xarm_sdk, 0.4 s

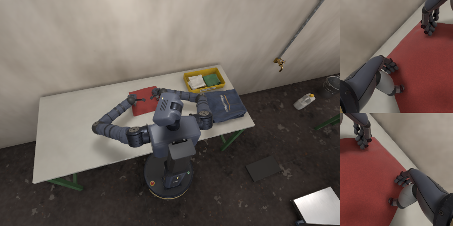R 563 -9 819, 5 1 -100, 96 28 5, 50, tips 15 14 125, 21 79 126, 4 79 125, -13 80 122, -28 81 110. L 552 181 818, 4 0 -100, -98 17 -4, 50, tips 15 -14 124, 21 -79 125, 4 -80 126, -12 -80 122, -28 -81 109. Base. Camera -368 184 2170, 47 -18 -87, -28 -96 5
right.set_servo_cartesian([562.9, -9.0, 819.4, 177.2, 0.2, 106.5])
right.set_gripper_position(443)
right.move_thumb(14.6, 14.4, 124.6)
right.move_index(20.9, 79.5, 125.6)
right.move_middle(4.2, 79.4, 125.5)
right.move_ring(-12.7, 79.7, 121.5)
right.move_little(-27.5, 81.3, 109.6)
left.set_servo_cartesian([551.5, 181.4, 818.3, -177.6, 0.3, -99.8])
left.set_gripper_position(445)
left.move_thumb(15.3, -14.1, 124.5)
left.move_index(20.9, -79.2, 125.3)
left.move_middle(3.5, -79.6, 125.6)
left.move_ring(-12.4, -79.9, 121.7)
left.move_little(-28.0, -81.2, 109.1)
base.move(0.0, 0.0, 0.0)

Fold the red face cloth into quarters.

right.set_servo_cartesian([562.4, -9.0, 813.7, 177.3, 0.2, 106.7])
right.set_gripper_position(451)
right.move_thumb(14.7, 14.3, 124.6)
right.move_index(20.8, 79.6, 125.6)
right.move_middle(4.2, 79.3, 125.5)
right.move_ring(-12.7, 80.1, 121.6)
right.move_little(-27.5, 81.5, 109.6)
left.set_servo_cartesian([551.7, 181.2, 812.5, -177.6, 0.3, -99.8])
left.set_gripper_position(446)
left.move_thumb(15.4, -14.1, 124.5)
left.move_index(20.8, -78.7, 125.3)
left.move_middle(3.6, -79.3, 125.6)
left.move_ring(-12.4, -79.8, 121.7)
left.move_little(-28.0, -80.6, 109.0)
base.move(0.1, 0.0, 0.0)
